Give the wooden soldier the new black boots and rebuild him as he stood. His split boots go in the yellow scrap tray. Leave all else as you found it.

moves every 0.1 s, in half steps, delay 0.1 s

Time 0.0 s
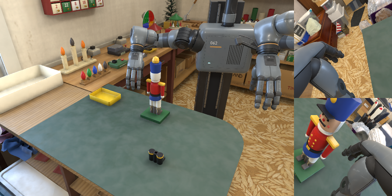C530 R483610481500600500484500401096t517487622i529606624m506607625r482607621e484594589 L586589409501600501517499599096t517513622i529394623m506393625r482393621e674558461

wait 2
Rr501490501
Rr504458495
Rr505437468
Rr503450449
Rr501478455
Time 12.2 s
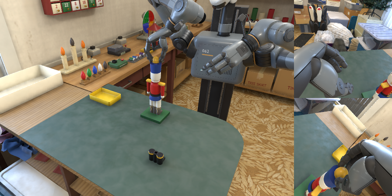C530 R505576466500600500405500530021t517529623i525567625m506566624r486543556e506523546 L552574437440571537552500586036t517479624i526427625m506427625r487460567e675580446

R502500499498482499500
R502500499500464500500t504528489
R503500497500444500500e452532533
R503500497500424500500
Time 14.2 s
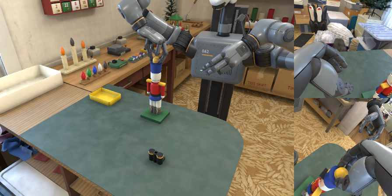C530 R504575466500600499595500470021t516528623i525566625m506566624r486543556e482546556 L552575437440571537552500586036t517479624i526427625m506427625r487460567e675580446

R503500503502486501500i500502500m500502500
Rt501501499i500503500m500503500
Rt500501499i500504500m500504500
Rt501498500i500505500m500504500r500499503
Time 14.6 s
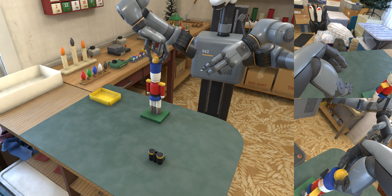C530 R505575466501600499599499483028t516523624i525568625m506568624r486543556e483546552 L552574437440571537552500586036t517479624i526427625m506427625r487460567e675580446

R502500501501502502500i500503500m500503500r500499505
R500500500499518502500t502499500r500499505
R498500501500538500500r500499506
R495500503500568500500r500499505
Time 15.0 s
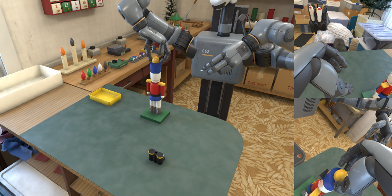C530 R505575466500600500597500478034t516521623i526572625m506572624r487541561e483546554 L552575437440571537552500586036t517479624i526427625m506427625r487460567e675580446

R496500501500594500500r500499504e495516579
R499500502500606500500
R503498503500608500500
R504500501500608500500 L500500500
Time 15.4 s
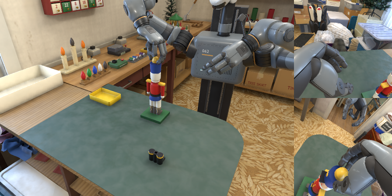C530 R504576466500600501564501424034t517521623i526572625m506572624r487540566e481549568 L552574437440571537552500586036t517479624i526427625m506427625r487460567e675580446

R502500499500608500500
R502500499500608500500e507492506
R505500497499608502500 L502500499
R505498497499610502500
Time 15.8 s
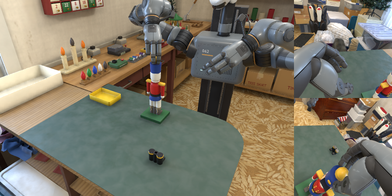C530 R504576466501600501478501402034t517521623i526572625m506572624r487540566e482550573 L552574437440571537552500586036t517479624i526427625m506427625r487460567e675580446

R503500497501610502500e527438447
R499500498501610502500
R496500499501612502500e549426426 L498500501
R498498499502610501500
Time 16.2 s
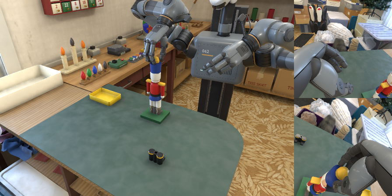C530 R505576466501600500418501442034t517521623i526572625m506572624r487540566e487540564 L552574437440571537552500586036t517479624i526427625m506427625r487460567e675580446

R498498499504610501500t500502500i500497500m500498500e562442417 L500500500
R498500499504608501500t500504500i499495500m500495500
R500500500501604502500i499495500
R500500500501584502500t499504500i500499500m500495500e551476441
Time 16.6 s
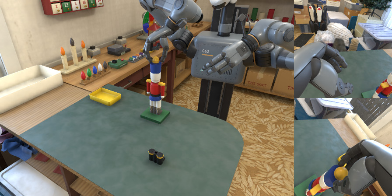C530 R504575466501600499402501522030t517523623i526570625m506570624r487540566e499528547 L552575437440571537552500586036t517479624i526427625m506427625r487460567e674580446

R500498500502556501500t499503500m500501500e551476464
R502498501500514500500t500503501m500501500
R501498502500472500500t500501500i500497499m500498499
R499500502500432500500t501506499i500494499m500494499r500500499
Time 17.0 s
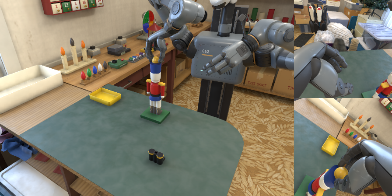C530 R505576465500600500419500559026t517527624i526569625m506569625r487540566e508524539 L552575437440571537552500586036t517479624i526427625m506427625r487460567e674580446

R499500502500406500500t501511497i499491498m500492498r500500497
R501500502500394500500t501513496
R504500501498390499500t501514496i499492498m500494498r500500497
R504498501498390499500r500500497 L502500501
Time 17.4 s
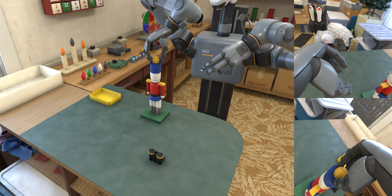C530 R504576466500600500400500500022t517528623i525567625m506566624r487540564e497529552 L552574437440571537552500586036t517479624i526427625m506427625r487460567e674580446

R504498501498390499500r500500497
R504498501500390500500r500500497
R504498501500390500500
R502498501499390498500r500501497
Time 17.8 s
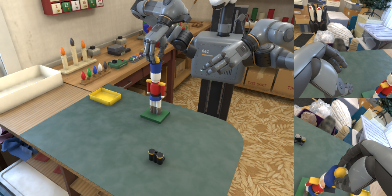C530 R504575466500600500433500426022t517528623i525568625m506566625r487540560e485544568 L552574437440571537552500586036t517479624i526427625m506427625r487460567e675580446

R501498502499390498500
R499498502498392499500e496514514
R500498500500392500500m500493497r500501499
R502498501500392500500
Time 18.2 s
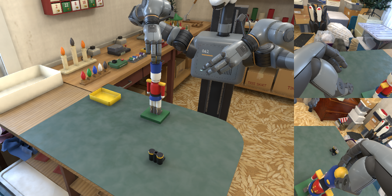C530 R504576466500600500510500400022t517528623i525567625m506566625r487541557e481552575 L552574437440571537552500586036t517479624i526427625m506427625r487460567e675580446

R500498500500392500500
R502498501498392499500
R502498501498394499500t501511497i500494498m500495498r500501500e507472419 L500498500
R502498501500414500500t500504499i500498499m500498499
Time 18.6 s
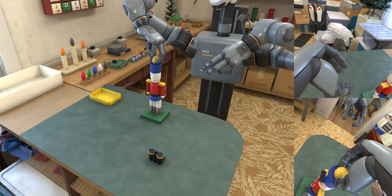C530 R504576466500600500580500439022t517528623i525567625m506566624r487542557e481548564 L552575437440571537552500586036t517479624i526427625m506427625r487460567e675580446

R502498501500444500500t500499500i500501500m500501500r500499500
R503498503500486500500i500502500r500499500
R501498502500528500500t500499500i500502500m500502500
R501498504500566500500t500499500i500503500m500503500
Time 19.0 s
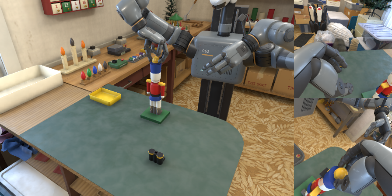C530 R504575466500600500597500477026t517525624i525568624m506567624r487542557e483545553 L552574437440571537552500586036t517479624i526427625m506427625r487460567e675579446

R501500504500594500500t500498500i500503500m500504500e497516582
R501500502500606500500t500498500
R504498501500608500500r500500502
R504500499500610500500t500499500m500501500r500499505
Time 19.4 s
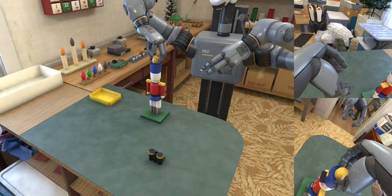C530 R504575466500600501565500424031t516523624i526571624m506571624r487542557e482549568 L552574437440571537552500586036t517479624i526427625m506427625r487460567e674580446

R504500499500610500500r500499505
R505500497499610502500t500499500r500499506
R505500497499608502500e512470485 L502500501
R502500499499610502500r500500503
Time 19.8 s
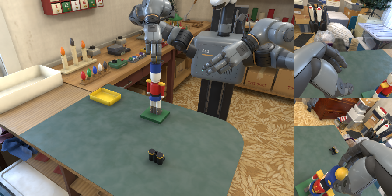C530 R504575466500600501488501401033t516522623i526572624m506572624r487540563e482552574 L552574437440571537552500586036t517479624i526427625m506427625r487460567e674580446

R501500498499610502500
R501500498501610502500e540428436
R498500499502610501500
R498498499501610502500e560430423 L500500500
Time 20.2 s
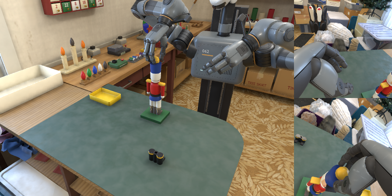C530 R505575466501600500413501451033t516522623i526572624m506572624r487540566e490536560 L552574437440571537552500586036t517479624i526427625m506427625r487460567e675580446

R499500498501610502500t500502500i500499500m500498500r500500501
R499500498501610502500t500505500i500496500m500496500
R498500499502606501500m500496500e560468423
R498500499502586501500t500504500i500496500m500496500
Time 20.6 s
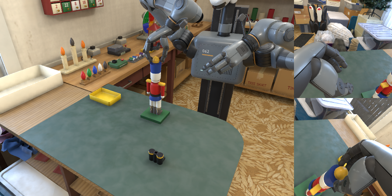C530 R505575466500600499402501521030t516524623i526571624m506570624r487540566e500527547 L552574437440571537552500586036t517479624i526427625m506427625r487460567e674580446

R500498500502558501500t500504500i500501500m500495500
R499500502502530501500t500499500i500500501m500499500
Rt501505499i500497499m500498499
R500500500500502500500t502510497i500494498m500496498r500500497
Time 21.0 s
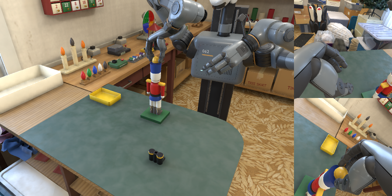C530 R505575465500600500423500563025t516527624i526570625m506567625r487540566e507525538 L552574437440571537552500586036t517479624i526427625m506427625r487460567e674580446

Rt501507498i500497499m500498499
R500498500t501507498i500496499m500498499r500500497
Rt501508498i500495499m500497499r500500497
Rt502509498r500500497 L500500500
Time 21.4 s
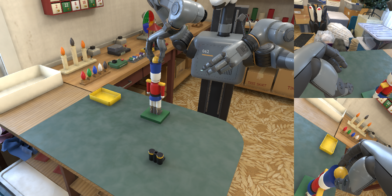C530 R505575465500600500423500564023t516528623i526569624m506567624r487540563e507525538 L552574437440571537552500586036t517479624i526427625m506427625r487460567e674580446

Rt502510498i500494499m500496499r500500497
Rr500500497
Rt502511498m500495499
Ri499493498r500501498
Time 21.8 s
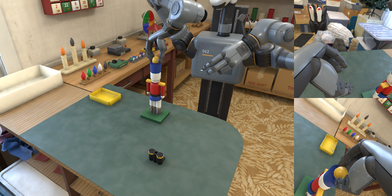C530 R505575465500600500423500564023t516528623i525569624m506566624r487541560e507525538 L552574437440571537552500586036t517479624i526427625m506427625r487460567e674580446

Rt502512497i499493499m500495498r500501498
hold
R498498499500490500500t502513497m500495498r500501499
R498498499500472500500i499493498
R499498498498448499500t502514496i499492498m500494498r500501499
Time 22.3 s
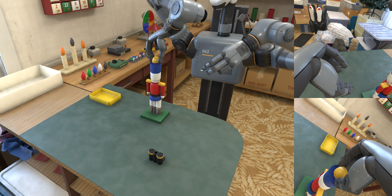C530 R505575465500600500421500562022t516528623i525568625m506566624r487542557e506525538 L552574437440571537552500586036t517479624i526427625m506427625r487460567e674580446

R499498498498418499500e462512556
R500498500500398500500t502514496
R502498501500392500500
R502498499498392499500e441552580
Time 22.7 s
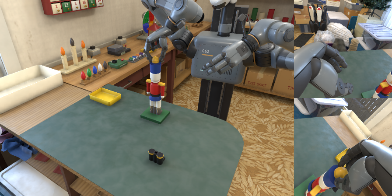C530 R504575465500600501400500509022t517529623i525568625m506566624r486543556e498528549 L552574437440571537552500586036t517479624i526427625m506427625r487460567e674580446

R502498499498390499500 L501500498
R504498501498390499500 L502500499
R502498501498392499500
R500498500498392499500e475556555
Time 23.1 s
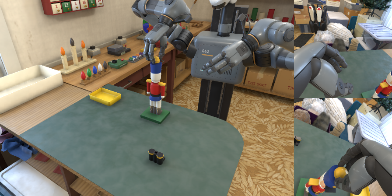C530 R504575466500600500426500433022t517528623i525568625m506566624r486543556e486542566 L552574437440571537552500586036t517479624i526427625m506427625r487460567e675580446

R500498500500392500500
R502498499498392499500
R500498500498392499500
R499498502498390501500
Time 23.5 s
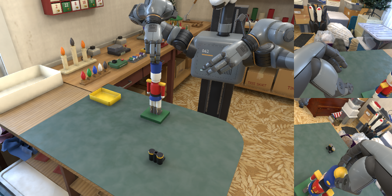C530 R504575466500600501499501400022t517528623i525568625m506566624r486543556e482551574 L552574437440571537552500586036t517479624i526427625m506427625r487460567e675580446

R500498500499390502500
R500498500500390500500e506468438
R502498501500392500500
R502496501500404500500t500508498i500496499m500496499
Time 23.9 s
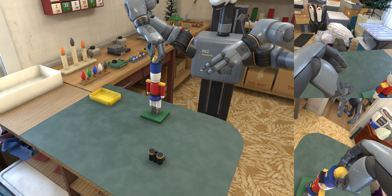C530 R503575466500600500573500432022t517528623i525568625m506566624r486543556e482548566 L552574437440571536552500586036t517479624i526427625m506427625r487460567e675580446

R502498501500426500500t500501500i500499500m500499500
R501498502500464500500t500499500i500501500m500501500 L499498502
R503498503500508500500t500499500i500502500m500502500e502496507
R501500502502548501500t500499500i500502500m500503500e499500543
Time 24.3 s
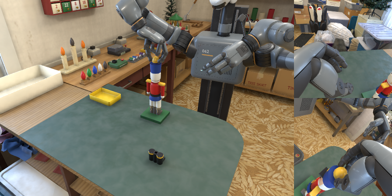C530 R504575465500600500598500479025t517526624i525569625m506566625r486543556e483546553 L552574437440571537552500586036t517479624i526427625m506427625r487460567e675580446

R501498504502582501500t500499500i500503500m500503500
R501500502500602500500t500497500i500503500m500504500
R503500503500608500500
R504500501500610500500r500499504
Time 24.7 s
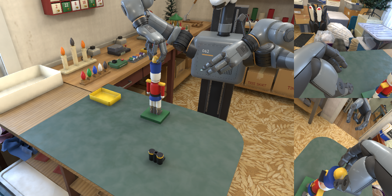C530 R504575466500600501572500431030t517524624i526572625m506570625r486543556e482548566 L552574437440571537552500586036t517479624i526427625m506427625r487460567e675580446

R504500499499608502500r500499505
R505500497499608502500i500499500r500499505e506498518
R503500497500610500500r500499506
R502500499500610500500r500499505 L502500501
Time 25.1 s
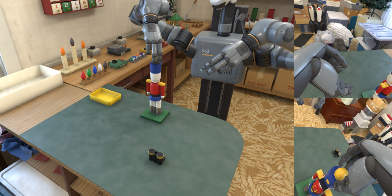C530 R504575466500600501498501400033t516522624i526573625m506572625r487542561e482551574 L552574437440571537552500586036t517479624i526427625m506427625r487460567e674580446

R501502498501610502500r500499504
R501500498501610502500
R499500496501610502500
R499500498501610502500e550434422
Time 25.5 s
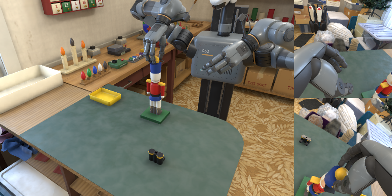C530 R504575466501600500425501434033t516522624i526572625m506572625r487540566e486542566 L552574437440571537552500586036t517479624i526427625m506427625r487460567e675580446

R498500499501610502500e564434422
R498498499501610502500t500506500i499494500m500495500 L500500500
R498498501501610502500e565458420
R498502501504598501500i499494500m500495500
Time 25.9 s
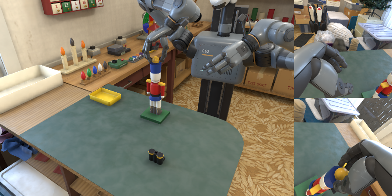C530 R504575465501600499401501511031t516523624i526571625m506571625r487540566e497529549 L552574437440571537552500586036t517479624i526427625m506427625r487460567e675580446

R498500499502572501500t501500500i500498500m500499500e550478451
R498500499502534501500t501506499i500496499m500497499e539482479
R502498501499492502500t502512497i500494498m500494498r500500497
R501498502500452500500t502517495i499492497m500492496
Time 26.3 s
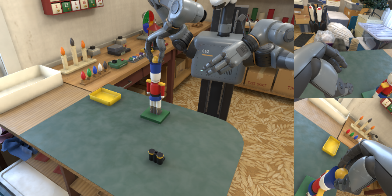C530 R504575465500600500420500560025t517526624i525566625m506568625r487540566e508523539 L552575437440571537552500586036t517479624i526427625m506427625r487460567e675580446

R501498502500416500500t501515496m500492497r500500497
R501498502498398499500t500516496i499491498m500491497r500500497
R503498503498390499500r500500497
R503498503498390499500r500500497
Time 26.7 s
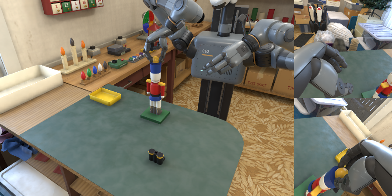C530 R504575465500600500401500510022t517528624i525566624m506567624r487540562e500527549 L552574437440571537552500586036t517479624i526427625m506427625r487460567e675580446

R501498502498390499500
R501498502498390499500r500501497
R501498502498390499500
R499498502498390499500
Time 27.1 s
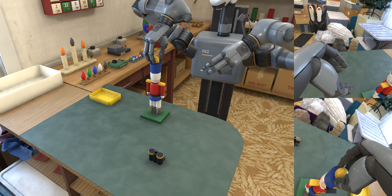C530 R504575465500600501426501433022t517528624i525566625m506567625r487540559e486541566 L552574437440571537552500586036t517479624i526427625m506427625r487460567e675580446

R499498502498390499500r500501499
R499498502498390499500
R498498501498392499500e498506501
R496498499498392499500
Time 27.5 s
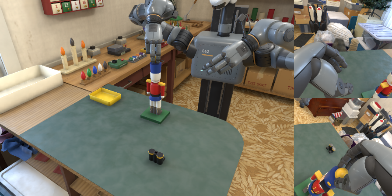C530 R504575466499600501510501401022t517528624i525566625m506567625r487542557e481552574 L552574437440571537552500586036t517479624i526427625m506427625r487460567e675580446

R496498499499392498500
R496498499501392498500
R496498499500392500500e507470421
R497498497501404498500t500509498i500495499m500495499
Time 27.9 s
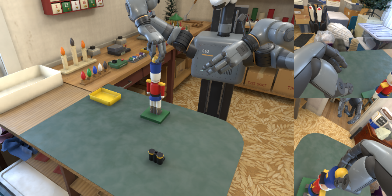C530 R504575466499600500573501432022t517528624i525566625m506567625r487542557e481549566 L552574437440571537552500586036t517479624i526427625m506427625r487460567e675580446

R499498498501428498500t500501500i500499500m500499500
R501498498501464498500t500499500i500501500m500501500
R500498500501508498500t500499500i500501500m500502500
R500500500502548501500t500498500i500502500m500502500
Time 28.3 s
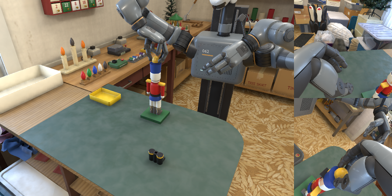C530 R504575466500600499598500479025t517526624i525567625m506568625r487542557e483546553 L552575437440571537552500586036t517479624i526427625m506427625r487460567e675580446

R501500502502582501500t500498500i500502500m500503500e498508570
R501498502500602500500t500495499i500505499m500504499r500499503
R503498503500606500500t500496499i500504499m500502499r500499505
R504500501501608498500i500502500r500498506
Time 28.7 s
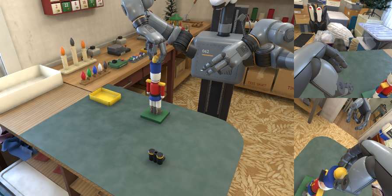C530 R504575466499600500565501424032t517522624i526571625m506572625r487541559e482550570 L552574437440571537552500586036t517479624i526427625m506427625r487460567e675580446

R505500497501610498500r500499506
R505500497500608500500t499500500i500499500
R505500497499610502500t500501500r500500503e509480496
R502500499501610502500
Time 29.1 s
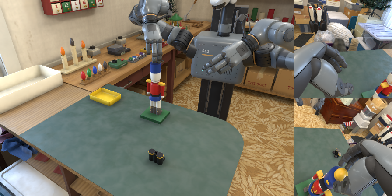C530 R504575466501600501498501400035t517521623i526572625m506572624r487540565e481552574 L552574437440571537552500586036t517479624i526427625m506427625r487460567e675580446

R501500498502610501500
R499502498502610501500e534434443
R497502497501610502500
R498498499501612502500e556428424
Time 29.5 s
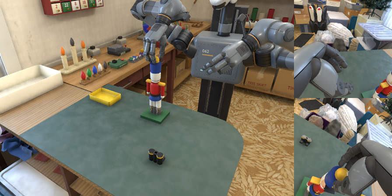C530 R504575465501600500425501434034t517522623i526572625m506572624r487540567e486541566 L552574437440571537552500586036t517479624i526427625m506427625r487460567e675580446

R498500499502612501500
R498500499504610501500t500504500i500495500m500496500e563448418
R498500499504608501500
R498498499501596502500i499495500m500496500
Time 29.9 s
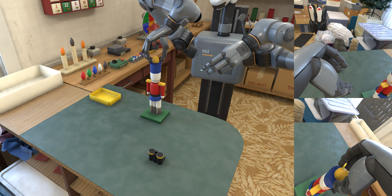C530 R504575465501600499401501512032t517522623i526571625m506571624r487540567e498528549 L552574437440571537552500586036t517479624i526427625m506427625r487460567e675580446

R498500501502572501500t500503500i499495500m500496500e538486450
R499500502502544501500t500503500i500499500m500501500
Rt500499500i500499500m500499500
R502500501500504500500t500505499i500496499m500497499r500500499
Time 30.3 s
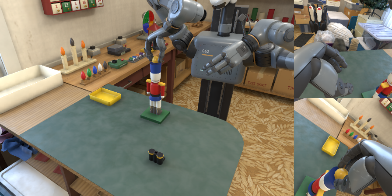C530 R504575465500600500422500562025t517526623i525566625m506568625r487540567e507524538 L552575437440571537552500586036t517479624i526427625m506427625r487460567e675580446

Rt501511498i499493498m500494498r500500497
Rt501515496i499491497m500492497
R502498501500490500500r500500497
R502500501500472500500i499491498m500492498r500500497
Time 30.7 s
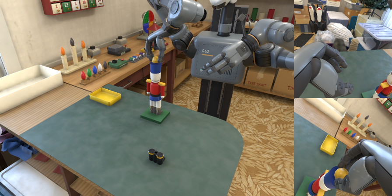C530 R504575465500600500423500564022t517527623i525566625m506567624r487540564e507524538 L552574437440571537552500586036t517479624i526427625m506427625r487460567e675580446

R502500501500446500500i499490498r500500497
R502500501500418500500r500500497
R504500501500398500500r500500497
R503500503498392499500e443538580
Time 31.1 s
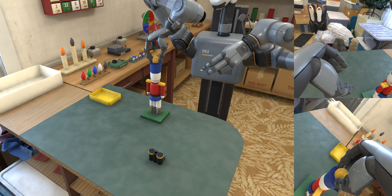C530 R504575465500600500404500529022t517527623i525565625m506567625r487540561e501526545 L552574437440571537552500586036t517479624i526427625m506427625r487460567e675580446

R503500503498390499500
R503500503500390500500r500501499
R503500503500390500500
R501500502498390499500e461568568
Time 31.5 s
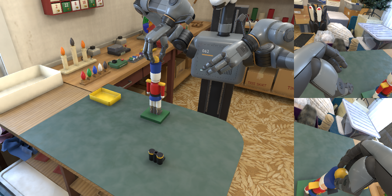C530 R504575465500600501413500450022t517527623i525565625m506566625r487540558e489537562 L552574437440571537552500586036t517479624i526427625m506427625r487460567e675580446

R501500502498390499500r500501499
R501500504498392499500
R497500503499390498500
R498500501499392498500r500501499
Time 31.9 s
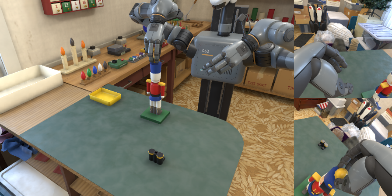C530 R504575466499600501479500402022t517527623i525565625m506566625r487542557e482550573 L552574437440571537552500586036t517479624i526427625m506427625r487460567e675580446

R498500501499392498500
R496500501500392500500e505476458
R496500499500390500500
R496498499501392498500
